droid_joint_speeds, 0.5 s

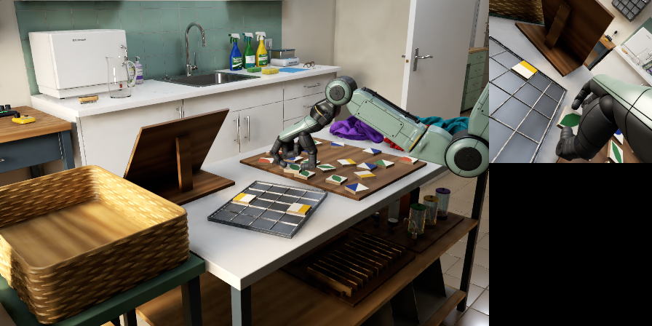R joints -31 12 107 0 -82 0, 553 301 58, 0 -1 -100, 86 50 0, 25, tips 23 25 129, 22 86 132, 8 53 76, -14 51 68. Torso joints 673. Base. Camera -402 1028 488, 82 -48 -32, -51 -86 -2

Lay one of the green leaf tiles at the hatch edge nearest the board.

[-0.20, 0.10, -0.30, -0.12, 0.20, 0.18, 0.91, 0.000, 0.000, 0.000, 0.000, 0.000, 0.000, 0.000, 0.000, 0.000, 0.000, 0.000, 0.000, 0.000, 0.000, 0.000, 0.000]
